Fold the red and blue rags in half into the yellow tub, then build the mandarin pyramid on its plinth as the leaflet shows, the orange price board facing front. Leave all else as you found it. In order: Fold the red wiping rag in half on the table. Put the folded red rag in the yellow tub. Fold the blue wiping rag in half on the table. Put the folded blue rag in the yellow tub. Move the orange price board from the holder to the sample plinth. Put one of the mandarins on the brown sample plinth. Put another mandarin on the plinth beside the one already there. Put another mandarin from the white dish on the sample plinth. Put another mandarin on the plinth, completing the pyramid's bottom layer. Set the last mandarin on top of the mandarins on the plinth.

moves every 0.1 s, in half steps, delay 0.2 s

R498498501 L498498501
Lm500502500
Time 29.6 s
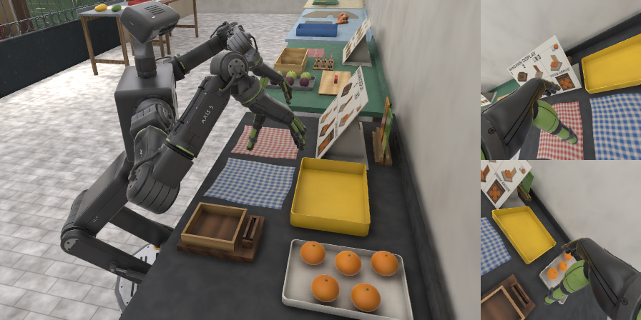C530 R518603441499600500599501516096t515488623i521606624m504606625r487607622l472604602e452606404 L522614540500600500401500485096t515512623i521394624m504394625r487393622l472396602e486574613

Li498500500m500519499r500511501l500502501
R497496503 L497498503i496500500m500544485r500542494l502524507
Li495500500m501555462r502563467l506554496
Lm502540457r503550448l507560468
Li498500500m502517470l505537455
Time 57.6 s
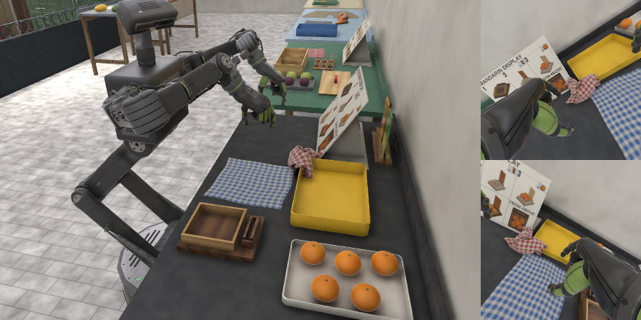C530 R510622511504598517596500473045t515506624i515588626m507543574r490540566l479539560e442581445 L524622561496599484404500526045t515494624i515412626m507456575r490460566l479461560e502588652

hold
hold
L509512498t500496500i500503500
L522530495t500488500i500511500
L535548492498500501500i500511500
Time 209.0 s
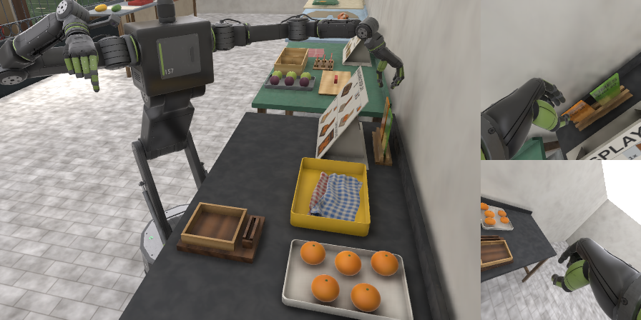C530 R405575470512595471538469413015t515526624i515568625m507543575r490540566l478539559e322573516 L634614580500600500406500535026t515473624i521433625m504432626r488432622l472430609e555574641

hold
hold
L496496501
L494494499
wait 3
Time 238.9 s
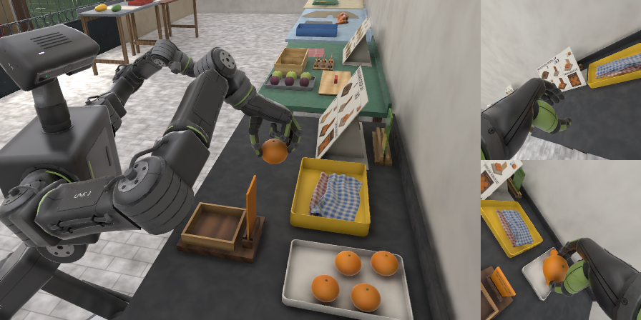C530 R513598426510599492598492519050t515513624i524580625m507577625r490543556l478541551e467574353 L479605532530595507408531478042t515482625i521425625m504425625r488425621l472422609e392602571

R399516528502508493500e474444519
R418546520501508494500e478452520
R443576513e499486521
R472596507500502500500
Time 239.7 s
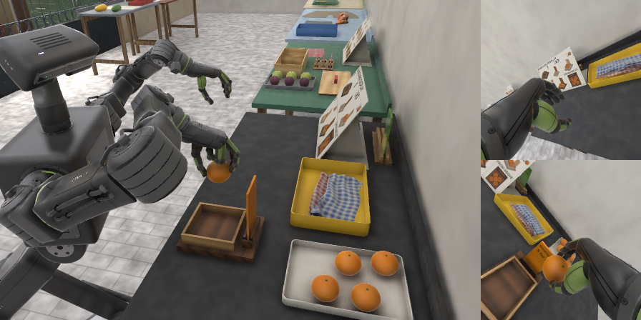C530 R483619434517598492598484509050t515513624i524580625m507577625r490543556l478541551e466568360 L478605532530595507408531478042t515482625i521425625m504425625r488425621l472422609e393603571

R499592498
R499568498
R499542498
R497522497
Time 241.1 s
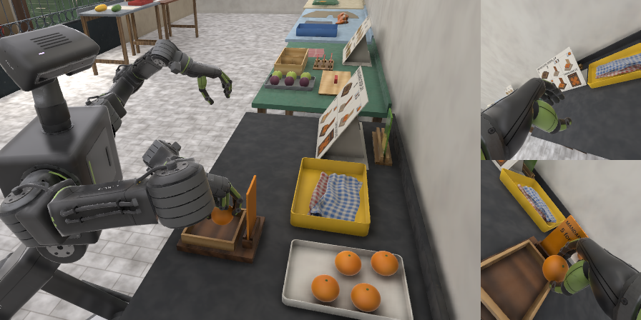C530 R483650434516598493598484510050t515513624i524580625m507577625r490543556l478541551e475584365 L478605532530595507408531478042t515482625i521425625m504425625r488425621l472422609e393603571

R500536497
R499532498t501517498i499492499m500492498
R499528498t500506500i500497500m500497500
R499522498t500499500i500501500m500501500
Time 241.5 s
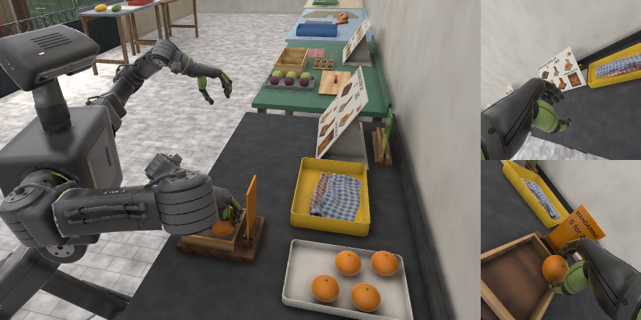C530 R483659434516598493598485511050t515513624i524580626m506577625r490543556l478541551e476590367 L478606532530595507408531478042t515482625i521425625m504425625r488425621l472422609e393603571

R497512497500498500500t500497500i500503500m500503500
Rt500496500i500505500m500505500
Rt500493500i500510500m500511500r500498504l500500503
Rt500496500i499510500m500509500l500499503
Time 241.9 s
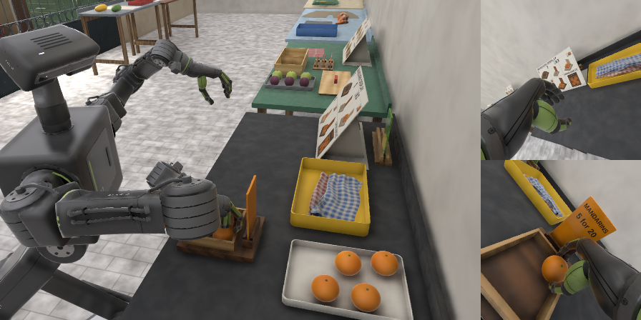C530 R483663434517598493598484511054t515511625i524581626m506579626r490543556l478541551e477593367 L478605532530595507408531478042t515482625i521425625m504425625r488425621l472422609e393603571

Rm500504500r500498507l501498506
Ri500499500r500500504l500499503
Rr500500504l500500503
R499494498i500497500l500500502
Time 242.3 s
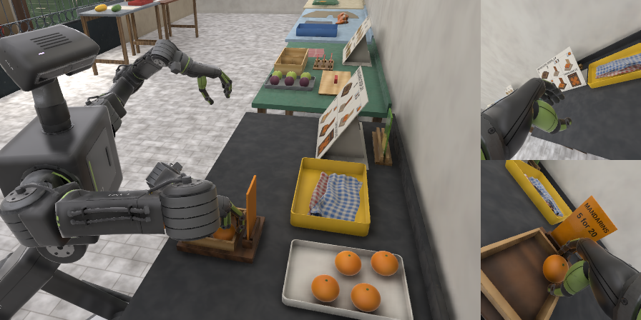C530 R483664434517598493598484512069t515505625i524591626m506588626r490541560l478540555e477593367 L478606532530595507408531478042t515482625i521425625m504425625r488425621l472422609e393603571

R499478498r500500502
R499458498
R499438496r500499501l500500501
R499430486501498502500t500495500i500505500m500505500r500499501
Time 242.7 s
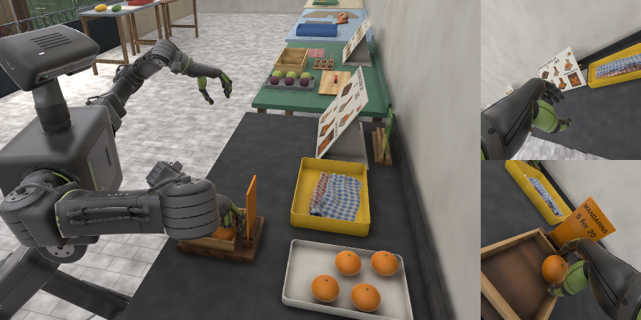C530 R483662434516598493598485511068t515505625i524588626m506588626r490541564l478540558e477592367 L478606532530595507408531478042t515482625i521425625m504425625r488425621l472422609e393603571

R501448453501492504500
R508474421498488507500l501499501
R530492414498486507500t500499500
R555500422498488507500
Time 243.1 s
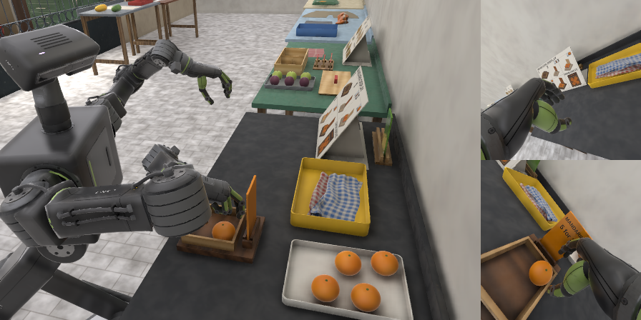C530 R483649430515599493598486514075t515502625i524592626m506591626r490540566l478540559e472584358 L478606532530595507408531478042t515482625i521425625m504425625r488425621l472422609e393603571

R574504435499490506500
R583504443499490506500
R587502448499492506500e468510457
R586502451500492503500e477506472
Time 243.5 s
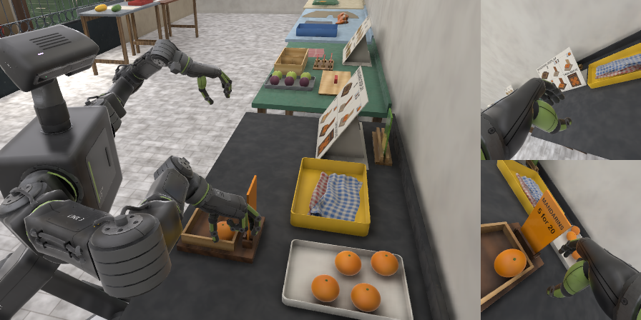C530 R494649413511599493597491523077t515501625i524593626m506592626r490540566l479539560e461587335 L478605531531595507408531478042t515482625i521425625m504425625r488425621l472422609e393603571

R587500452500492503500
R589502454498492504500
R590502458500492503500
R589502461500492503500
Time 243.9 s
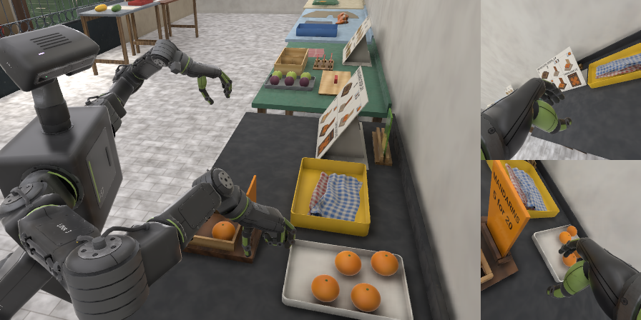C530 R514650402507600493595496530077t515501625i524593626m506593626r490540566l479539560e456589328 L478605532530595507408531478042t515482625i521425625m504425625r488425621l472422609e393603571

R586500464498492501500
R579500467498492501500
R560500475498494501500
R537498483500496500500
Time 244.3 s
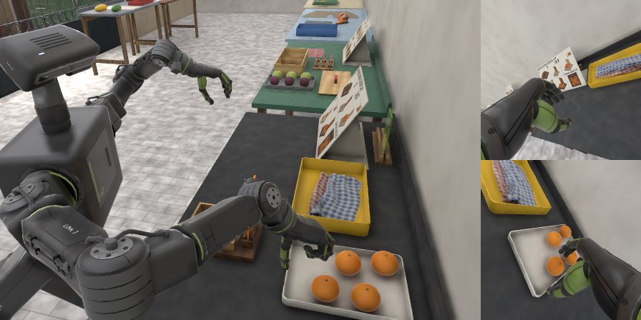C530 R534651394504600493594499535077t515501625i524593626m506593626r490540566l479539560e459591331 L479605532530595507408531478042t515482625i521425625m504425625r488425621l472422609e393603571

R518496491
hold
hold
hold
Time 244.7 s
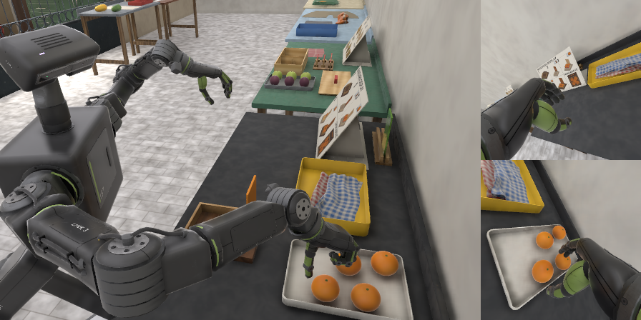C530 R544652390503600493592500539077t515501625i524593626m506593626r490540566l479539560e462593334 L479606532530595507408531478042t515482625i521425625m504425625r488425621l472422609e393603571

R500522500i500501500
R503544503t500505500i500498500m500497499l500500499e509512508
R503556503t500502500m500498500l500501500
R503556503500500500500t500506500i500497500m500497500r500500499l500500499
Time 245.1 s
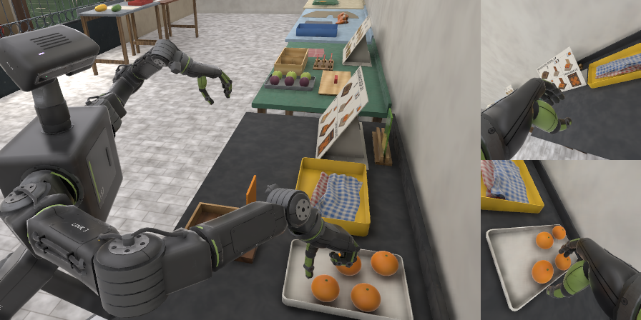C530 R544653390503600492592500539077t515501625i524593626m506593626r490540566l479539560e462594334 L478605532530595507408531478042t515482625i521425625m504425625r488425621l472422609e393603571

R500552500t500503500i500497500m500495500r499500500l500500501
R499540498t500504500i500496500
R497522500t500504500i500496500m500495500r500500501
Ri500496500m500495500
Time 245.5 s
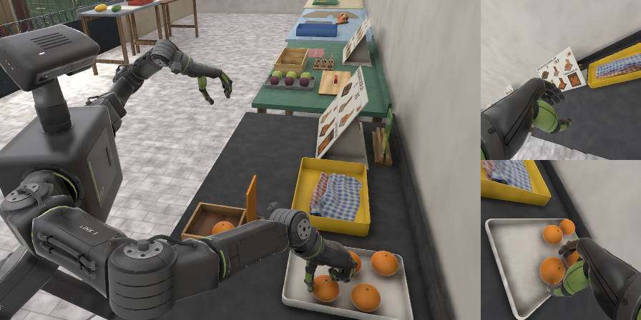C530 R544666391503600492592500539068t515506625i524590626m506589625r490540565l479539559e464598336 L479606532530595507408531478042t515482625i521425625m504425625r488425621l472422609e393603571

Rt500503500i500496500m500495500
Rt500504500i500496500m500495500
R499498498t500499500i500496500m501500500
Rt500499500i500501500m501500500
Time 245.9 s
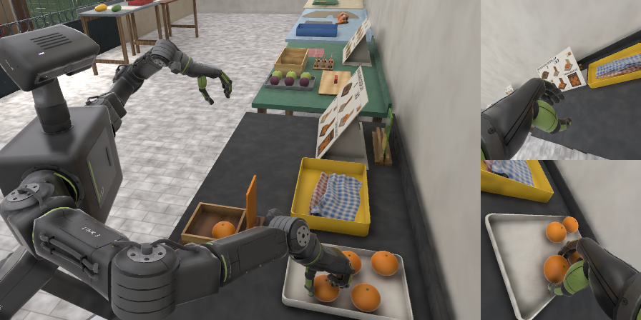C530 R544669391503600492592500539059t515509625i524584626m506582625r490540566l479539560e465600336 L479605532530595507408531478042t515482625i521425625m504425625r488425621l472422609e393603571

Rt501509499i500497499m500496499r500500499l500500498
Rt501518498i499493499m500491498r500500497l501500497
Rt501523497i499490499m499489497
Rt501521498i499490500m500489498r500500497l501501497
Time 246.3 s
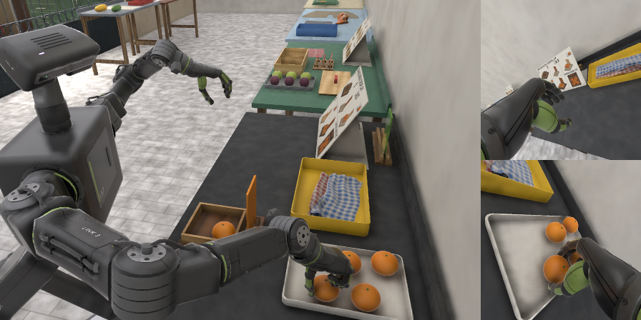C530 R544669391503600492592500539057t515510624i524583625m506581625r490540566l478539559e465600336 L479605532530595507408531478042t515482625i521425625m504425625r488425621l472422609e393603571

R499494498t501522497i499488499m500487498r500500497
R499480498i499488499r500500497l500500498
R499462498r500500497l500500498
R497442500r500500497l500500498
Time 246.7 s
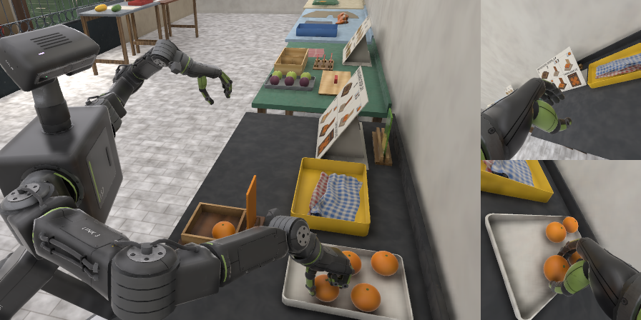C530 R544669391503600492592500539053t515513624i523581625m506580625r490540562l479540556e465600336 L479606532530595507408531478042t515482625i521425625m504425625r488425621l472422609e393603571

R493428501
R472424507500498500500r500501498l500501498
R449432513500496503500
R425454519498496504500e475470479
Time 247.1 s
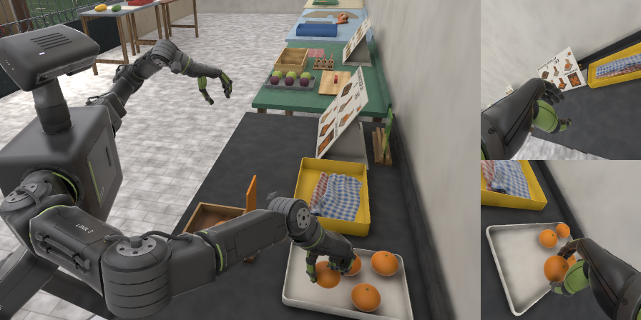C530 R543656391503600492592500539053t515512624i523581625m506579625r490540559l479540553e463595335 L479606532530595507408531478042t515482625i521425625m504425625r488425621l472422609e392603571

R409478525498494504500r499501499l500501499e473478476
R403490527498494504500e473484476
R402492525498494504500e474490477
R402492525497494505500r500501499e478490482
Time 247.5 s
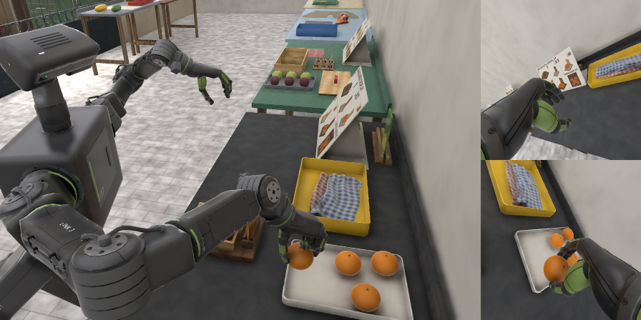C530 R526647396502600491591502542053t515512624i523581625m506579625r490541557l478541552e457589330 L478605532530595507408531478042t515482625i521425625m504425625r488425621l472422609e392603571

R402492528497494505500e481486487
R402492528498494504500
R402494528499494506500
R404494531498492507500
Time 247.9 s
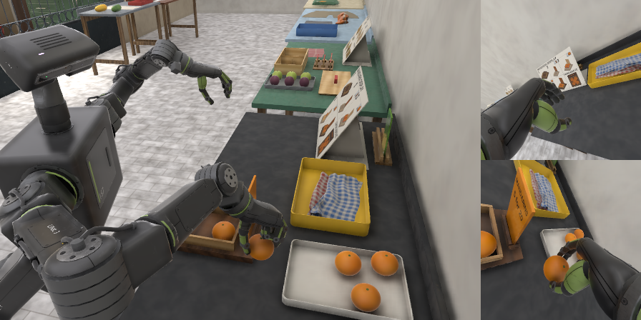C530 R505646402500599489589505546053t515512624i523581625m506579625r490542556l478542551e452586326 L478605532530595507408531478042t515482625i521425625m504425625r488425621l472422609e393603571

R408496539497492505500
R418502554497492505500e527470537
R429508568498492507500
R443512579498492507500
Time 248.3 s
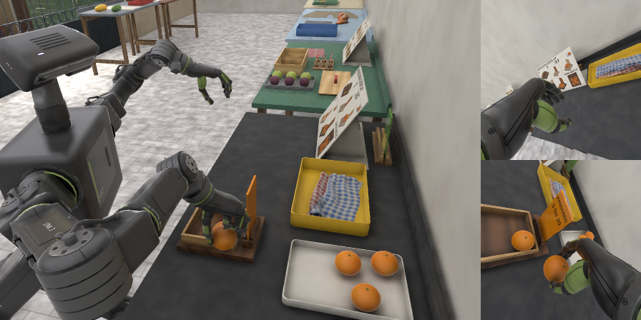C530 R484645409497599487586509551053t515512624i523581625m506579625r490542556l478542551e452584326 L478605532530595507408531478042t515482625i521425625m504425625r488425621l472422609e393603571

R456514585497492505500
R464516586497492505500
R466514579498492504500
R474510557500494503500e528492570
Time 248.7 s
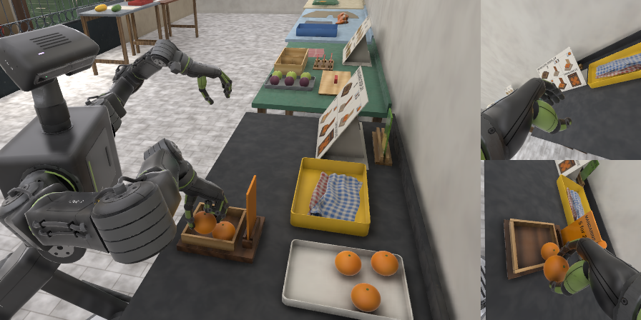C530 R472648427494599485582513556053t515512624i523581625m506579625r490542556l478542551e463578343 L478605532530595507408531478042t515482625i521425625m504425625r488425621l472422609e393603571

R484506534e514492543
R490502516
R495500507501500502500
R497498503
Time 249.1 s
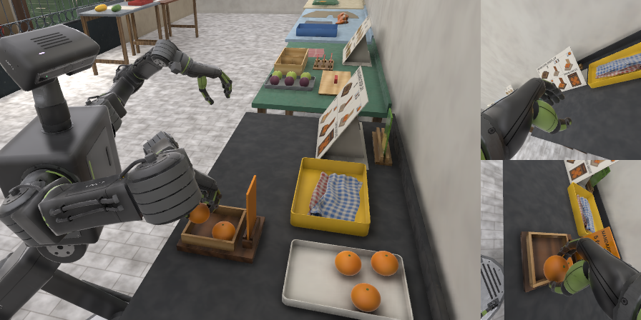C530 R467650438493598483580515558053t515512624i523581625m506579625r490542556l478542551e470576359 L478606532530595507408531478042t515482625i521425625m504425625r488425621l472422609e393603571

hold
hold
hold
R502518496500498500500
R505540496
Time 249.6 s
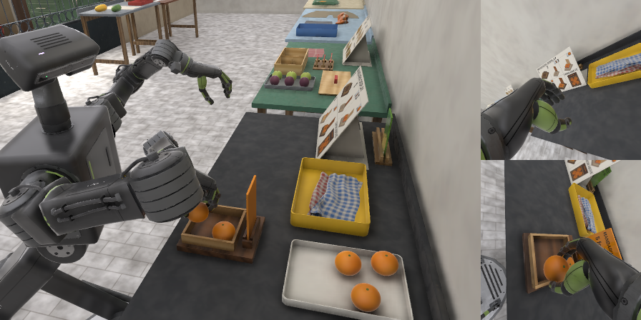C530 R467650439492598484580516558053t515512624i523581625m506579625r490542556l478542551e471576360 L478605532530595507408531478042t515482625i521425625m504425625r488425621l472422609e393603571

R503546497500498500500
R502542499t500517498i500492499m500491498r500501499
R500536497t500506500i500497500m500497500r500501500
R499530498t500499500i500501500m500501500r500499500
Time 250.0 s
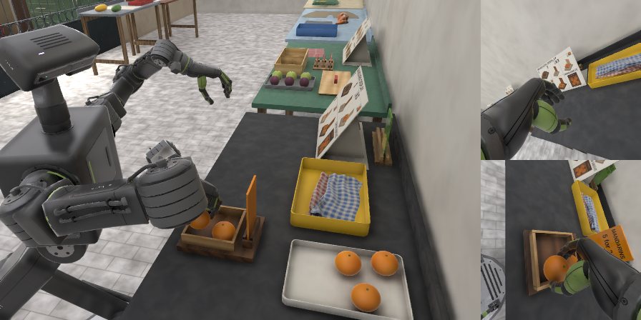C530 R468657439492598483579516559053t515512624i523581625m506579625r490542556l478542551e473581361 L478605532530595507408531478042t515482625i521425625m504425625r488425621l472422609e393603571

R499516498t500497500i499503500m500503500r500499500
Rt500496500i500505500m500505500
Rt501494500i500507500m500508500r500500503l500499501
Ri500504500m500506500r500499504l501498505
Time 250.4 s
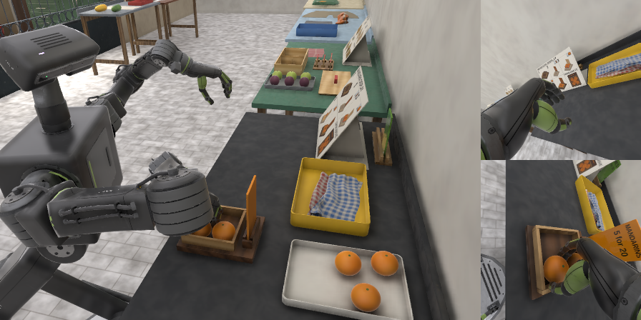C530 R468664439492598484579516559056t514510624i523582625m507581625r490542556l478542551e474585362 L478605532530595507408531478042t515482625i521425625m504425625r488425621l472422609e393603571

Rm500503500r500499508l500499504
R497496497t500500499l500499503
R497478497t500501500l500500502
R499454498t500496500i500505500m500505500r500500502
